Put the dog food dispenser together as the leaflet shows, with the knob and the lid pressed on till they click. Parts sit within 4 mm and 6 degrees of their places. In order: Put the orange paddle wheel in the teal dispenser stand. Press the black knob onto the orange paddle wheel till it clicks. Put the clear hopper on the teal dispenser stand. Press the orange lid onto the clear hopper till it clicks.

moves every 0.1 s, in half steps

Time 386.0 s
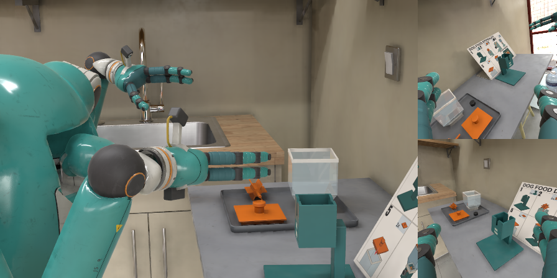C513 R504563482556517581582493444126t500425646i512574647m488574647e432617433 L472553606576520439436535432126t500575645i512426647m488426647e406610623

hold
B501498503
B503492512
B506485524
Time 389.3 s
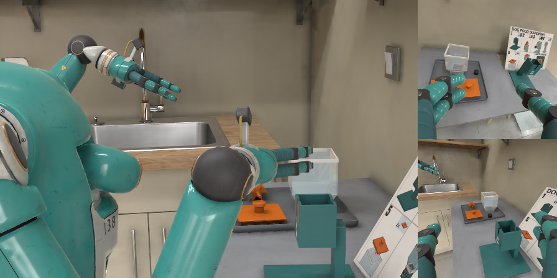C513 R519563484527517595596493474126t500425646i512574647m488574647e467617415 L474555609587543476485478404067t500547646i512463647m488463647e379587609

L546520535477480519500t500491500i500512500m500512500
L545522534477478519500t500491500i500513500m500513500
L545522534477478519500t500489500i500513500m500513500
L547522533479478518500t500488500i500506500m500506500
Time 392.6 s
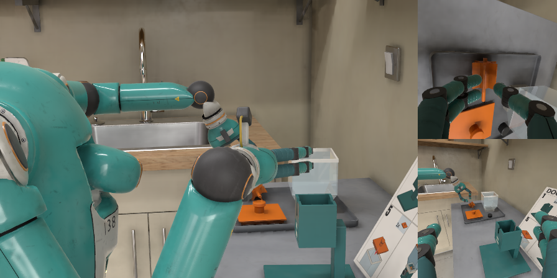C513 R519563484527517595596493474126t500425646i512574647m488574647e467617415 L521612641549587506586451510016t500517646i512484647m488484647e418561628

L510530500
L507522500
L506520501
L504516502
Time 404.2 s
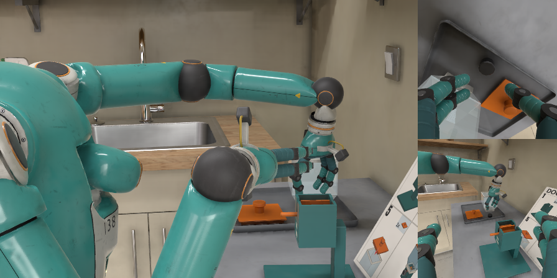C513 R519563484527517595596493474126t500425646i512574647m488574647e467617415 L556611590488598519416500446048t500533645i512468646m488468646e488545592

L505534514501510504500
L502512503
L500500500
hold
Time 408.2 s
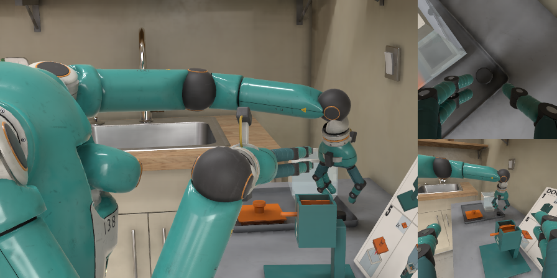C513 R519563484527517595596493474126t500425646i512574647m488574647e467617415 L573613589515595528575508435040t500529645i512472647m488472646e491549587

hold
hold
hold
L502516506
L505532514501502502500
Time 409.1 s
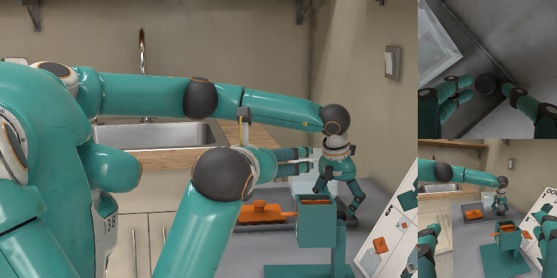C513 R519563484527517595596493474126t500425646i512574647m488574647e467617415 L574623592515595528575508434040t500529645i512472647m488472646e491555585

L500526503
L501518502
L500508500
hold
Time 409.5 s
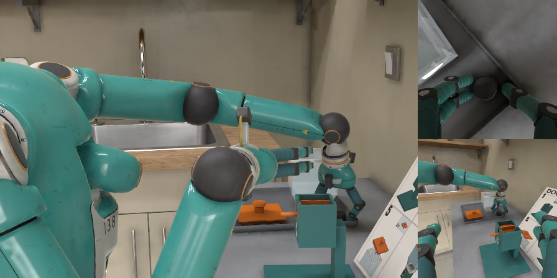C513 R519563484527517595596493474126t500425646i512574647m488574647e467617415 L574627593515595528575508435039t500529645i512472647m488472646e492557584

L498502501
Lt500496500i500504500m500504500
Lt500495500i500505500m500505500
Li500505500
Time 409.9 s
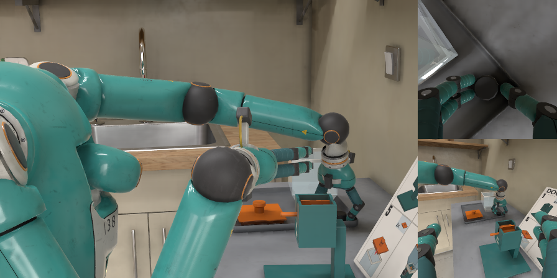C513 R519563484527517595596493474126t500425646i512574647m488574647e467617415 L574627593515595528575508434033t500526645i512476647m488475646e491557584

Lt500495500i500505500m500505500
Lt500495500i500505500m500505500
Lt500501500i500501500
Lt500501500i500499500m500501500
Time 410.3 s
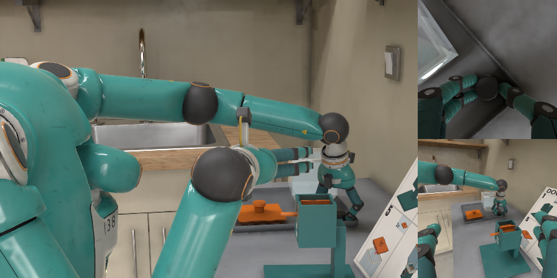C513 R519563484527517595596493474126t500425646i512574647m488574647e467617415 L574627593515595528575508434029t500524646i512478647m488479647e491557584

Lt500491497i500507498m500505498
Lt500481493i500514495m500512496
Lt500475490i500519493m500517494
Lt500483494i500514495m500512496
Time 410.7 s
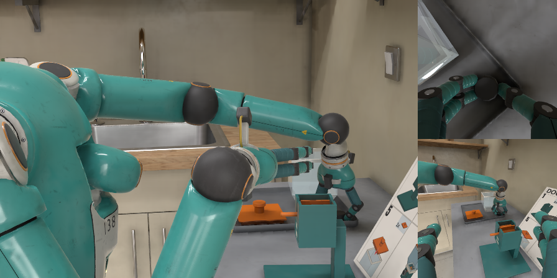C513 R519563484527517595596493474126t500425646i512574647m488574647e467617415 L574627593515595528575508435025t500521645i512479646m488480646e491557584

L502498499t500485495i500513496
L502492499
L502482499
L500472497
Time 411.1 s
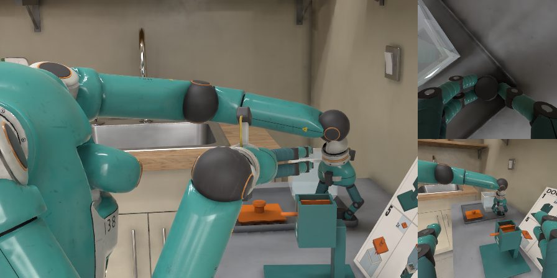C513 R519563484527517595596493474126t500425646i512574647m488574647e467617415 L574624593515595528575508434025t500522645i512479646m488480646e491556585

L499464496
L500456493
L501454492
L502460489
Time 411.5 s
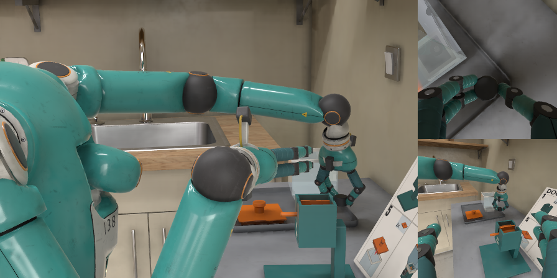C513 R519563484527517595596493474126t500425646i512574647m488574647e467617415 L574615591515595529575508434025t500522645i512479646m488480646e491551587

L501478492
hold
hold
hold
B499501499
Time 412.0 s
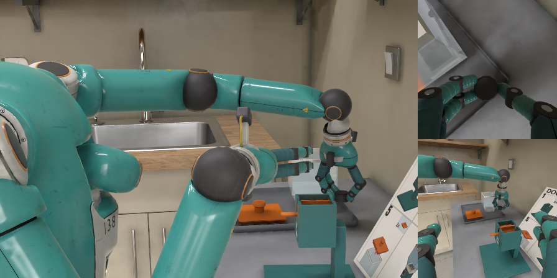C513 R519563484527517595596493474126t500425646i512574647m488574647e467617415 L574613590515595529575508434025t500522645i512479646m488480646e491550586

B494504491
B484509477
B472517461
B463523448
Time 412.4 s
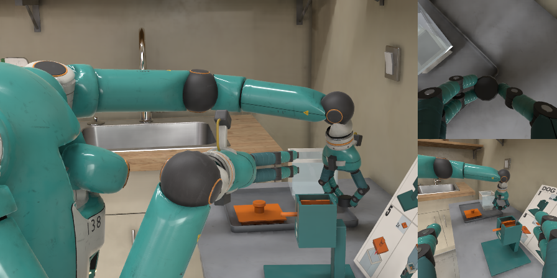C513 R510563480534517592594493466126t500425646i512574647m488574647e456617415 L574613581517595527569508428025t500522645i512479646m488480646e491550585

B456528438
B452531432
B451532429
L500500503 B453531432
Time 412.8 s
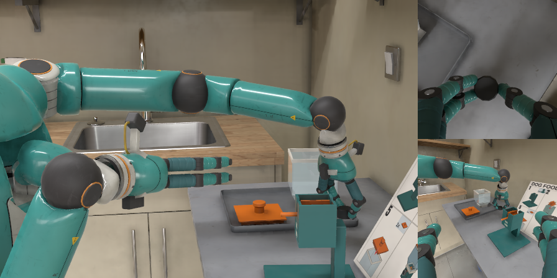C513 R485563475553517583585493448126t500425646i512574647m488574647e420617421 L568613561522595523553508416025t500522645i512479646m488480646e488550581

B458527440
B465522450
B475516463
B486509479
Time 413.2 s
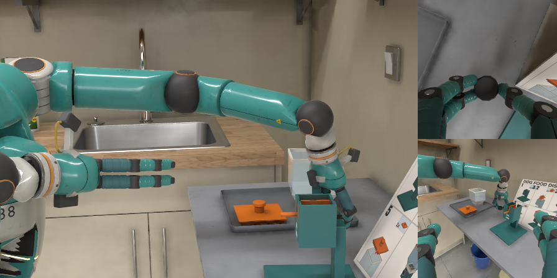C513 R469562474563517576577493437126t500425646i512574647m488574647e394617431 L562613549525595520542508410025t500522645i512479646m488480646e485550578

hold
hold
hold
hold
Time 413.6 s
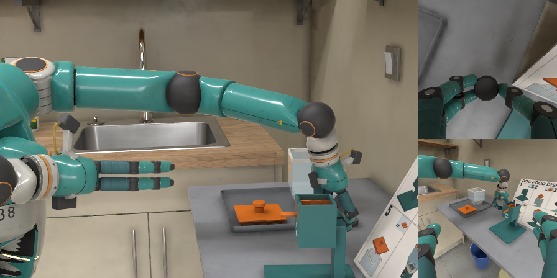C513 R469563473564517575577493436126t500425646i512574647m488574647e392617432 L563613547525595520541508409025t500522645i512479646m488480646e485550578

hold
hold
hold
L496480495501496492500
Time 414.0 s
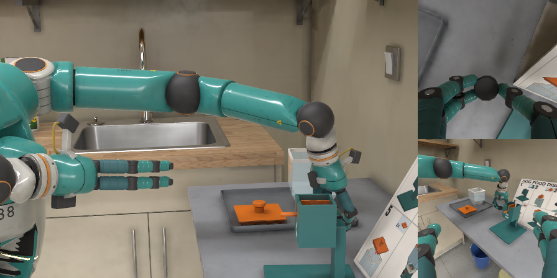C513 R468563474564517575577493436126t500425646i512574647m488574647e392617432 L562613547525595520541508409025t500522645i512479646m488480646e485550578

L492460493501492482500
L488444491501488474500
L486440488503486470500
L486434488502486469500
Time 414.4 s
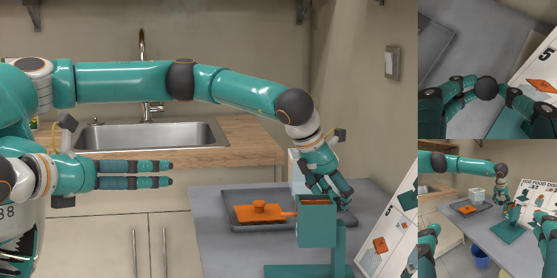C513 R468563474564517575577493436126t500425646i512574647m488574647e392617432 L560600545543587525550500413025t500522645i512479646m488480646e485544586

L484436489501486467500
L483438488499486466500
L478440484499488466500t500484494i500514496m500512496
L469446478499488466500t500485495i500513496
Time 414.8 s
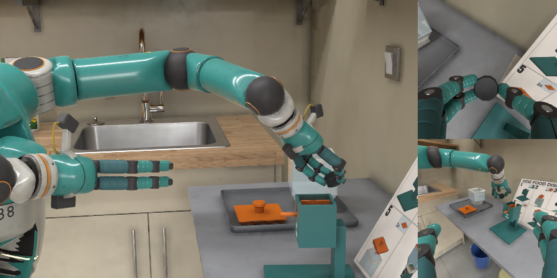C513 R468563474564517575577493436126t500425646i512574647m488574647e392617432 L556586543561574529556485419025t500522645i512479646m488480646e483538592

L461454474498490467500
L453466470497490465500t500482493i500515495m500513495
L447478469497490465500t500483494i500514495m500512496
L443490467497492465500t500481493i500516495m500514495
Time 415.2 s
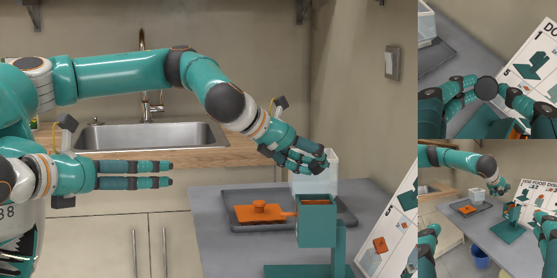C513 R468563474564517575577493436126t500425646i512574647m488574647e392617432 L546579537576556532556468424025t500522645i512479646m488481646e483537592

L442496466497494465500t500479492i500518494m500516495e507492472
L442504466494494465500t500478491m500516494e507480460
L442508466494494465500e507482450
L442512466494494465500e509490438
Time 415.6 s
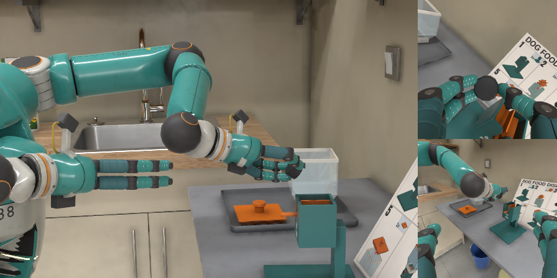C513 R468563474564517575577493436126t500425646i512574647m488574647e392617432 L533580530587536533548450428024t500521645i512479646m488481646e484535584

L442516466494496465500e506492428
L444520465492498466500e502472406
L445520463491498467500e487440372
L449526465491498467500e472440344
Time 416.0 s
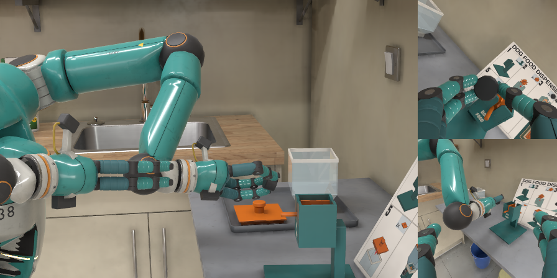C513 R468563474564517575577493436126t500425646i512574647m488574647e392617432 L521584522594514532533435431024t500521645i512479646m488481646e484529564

L454524465491498464500e457464338
L473540467491500464500e457510358
L496550471489502466500e459546388
L511548477491502472500t500480492i500517494m500515495e470558425
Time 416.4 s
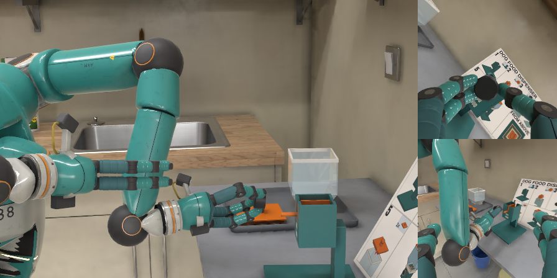C513 R468563474564517575577493436126t500425646i512574647m488574647e392617432 L517592516595491530513424436024t500521645i512479646m488481646e475529533

L512540483492504479500t500484494i500514495m500512496e481554454
L508526491496502488500t500485495i500514496e491534477
Li500513496m500511497
hold
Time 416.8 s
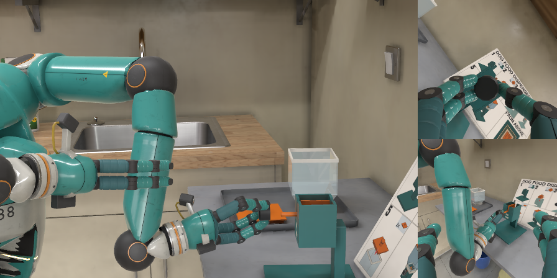C513 R468563474564517575577493436126t500425646i512574647m488574647e392617432 L518596514594484530506422438025t500522645i512479646m488481646e472537527

hold
hold
hold
L500502500
hold
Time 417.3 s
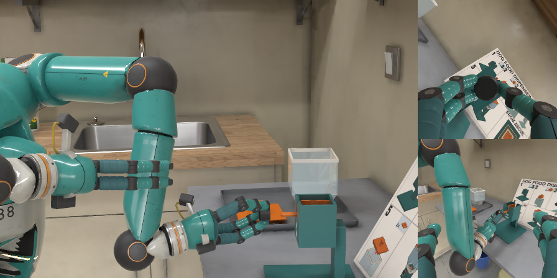C513 R468563474564517575577493436126t500425646i512574647m488574647e392617432 L518596514594485530507422438025t500522645i512479646m488481646e473537527

L502502499
hold
hold
hold
L512502499499504506500
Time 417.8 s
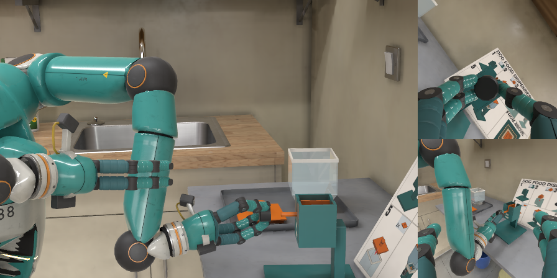C513 R468563474564517575577493436126t500425646i512574647m488574647e392617432 L519596514594485530507422438025t500522645i512479646m488481646e472537527

L523506498499506508500
L524504499499504506500
L517502500500502503500
L511500502
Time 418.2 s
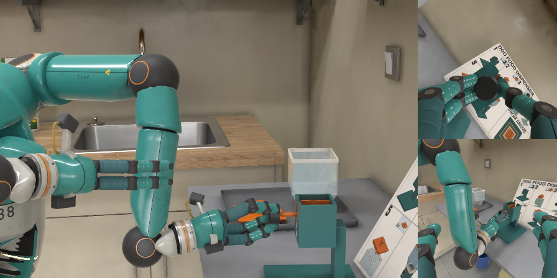C513 R468563474564517575577493436126t500425646i512574647m488574647e392617432 L523597513596489527508422438025t500522645i512479646m488481646e473535528

L508498501
L507500500
L509500498
hold
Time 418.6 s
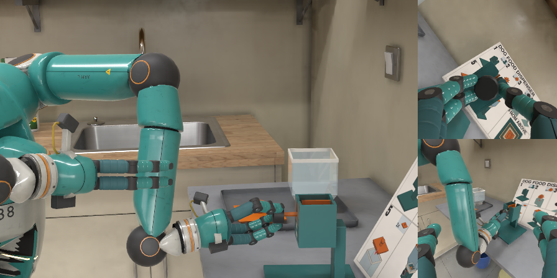C513 R468563474564517575577493436126t500425646i512574647m488574647e392617432 L525597513596489527508422438025t500522645i512479646m488481646e474535529

hold
hold
L504500499
L510500500
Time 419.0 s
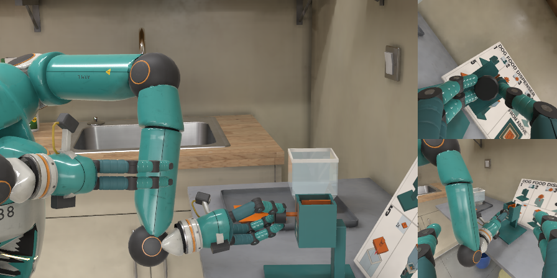C513 R468563474564517575577493436126t500425646i512574647m488574647e392617432 L526597513596489527508422438025t500522645i512479646m488481646e474535529

L511500502
L510500500
L507500500
L508500501t500484494i500514496m500512496
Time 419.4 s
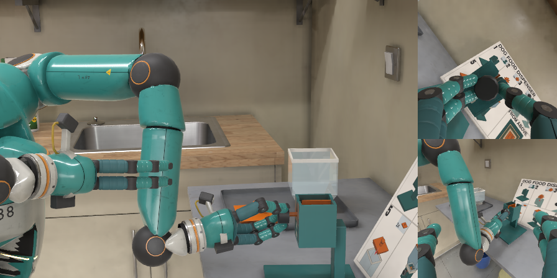C513 R468563474564517575577493436126t500425646i512574647m488574647e392617432 L527597513596489527508422438025t500522645i512479646m488481646e474535529

Lt500481493i500516495m500514495
Lt500479491i500517494m500516494
Lt500478491i500518494
hold
L506500501
L500500500
L496500501
L491500502t500481493i500516495m500514495
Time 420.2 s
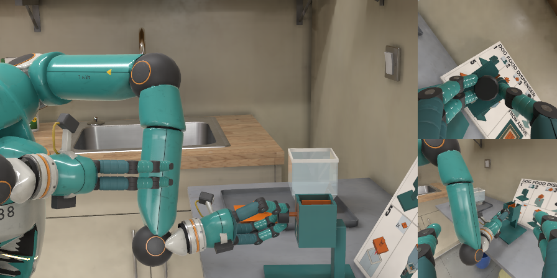C513 R468563474564517575577493436126t500425646i512574647m488574647e392617432 L527597513596489527508422438024t500521645i512479646m488481646e474535529

L488500501t500485495i500513496m500511496
hold
Lt500483494i500514496m500512496
Lt500481492i500515495m500514495
Lt500479491i500517494m500515494
Lt500478491i500518494m500516494
L500500500
L503500500t500483494i500514496m500512496
L503500500t500494498i500505499m500504499
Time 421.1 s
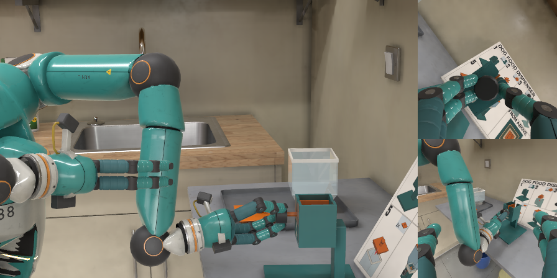C513 R468563474564517575577493436126t500425646i512574647m488574647e392617432 L526597513596489527508422438024t500522645i512479647m488481646e474535529

L503500500t500501500i500499500m500499500
Lt500502500i500498500m500498500
Lt500503500i500497500m500497500
Lt500504500i500496500m500496500
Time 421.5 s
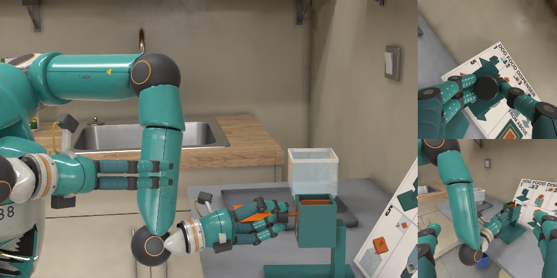C513 R468563474564517575577493436126t500425646i512574647m488574647e392617432 L526597513596489527508422438031t500525645i512476647m488478646e474535529

Lt500507500i500493500m500491500
Lt500505500m500493500
hold
Lt500501500
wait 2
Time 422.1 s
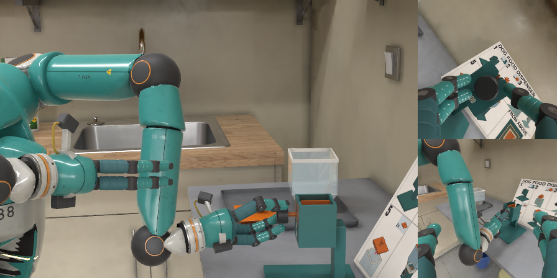C513 R468563474564517575577493436126t500425646i512574647m488574647e392617432 L526597513596489527508422438043t500531645i512470647m488470646e474535529

L486500501
L467500502501500502500
L449492508503500508500
L441480521506500515500t500505500i500496499m500496500
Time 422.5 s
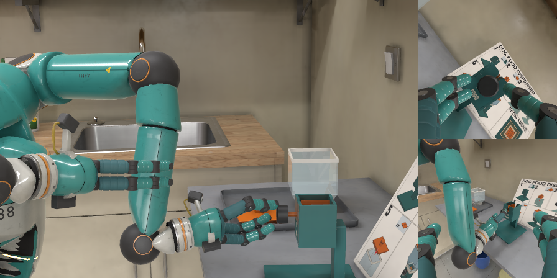C513 R468563474564517575577493436126t500425646i512574647m488574647e392617432 L520597514596491527510423437044t500531645i512470647m488470646e474533529

L467458547512502523500t500513500i500488499m500487500
L501444569517504530500t500520500i500480500m500480500
L522448583517504532500t500522500i500475500m500475500e501388579
L531460589517506532500t500526500i500473500m500473500e494400586
